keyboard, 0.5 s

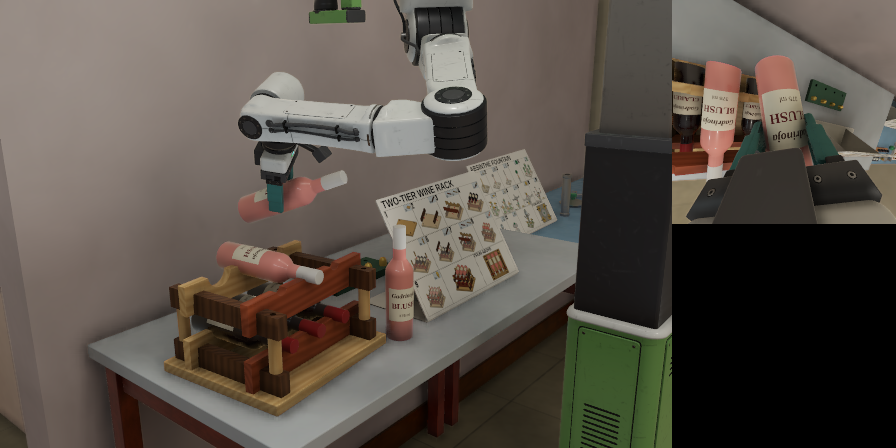R -117 315 1323, -6 89 45, 23 -43 87, 56. Base. Camera 619, -1 27 96, 100 3 0

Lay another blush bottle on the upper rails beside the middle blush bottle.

> a58 f19 s93 i8 e7 j11 x10
